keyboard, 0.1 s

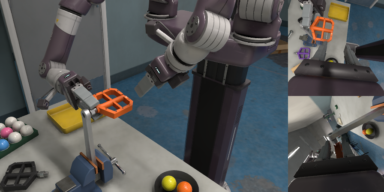R -124 360 545, 68 16 -71, 8 95 29, 37. L 18 300 562, -44 77 46, 72 0 69, 55. Base. Camera 614, 1 51 86, 100 -1 0

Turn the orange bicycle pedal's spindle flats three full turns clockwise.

R> d1 i9 j8
